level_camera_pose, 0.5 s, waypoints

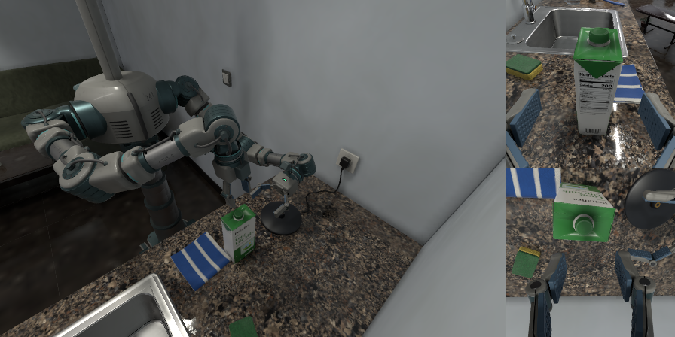R -31 445 421, 14 99 4, 64 -12 76, 51. L 40 558 481, -71 25 -66, -68 1 73, 96. Base. Camera 735, 1 64 77, 100 -2 0
R492611355514599504564488576051 L510639370429525434432501573096 B500500500

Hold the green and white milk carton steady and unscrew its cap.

R492617355500600500584500554051 L509643369426526438436500577096 B500499500
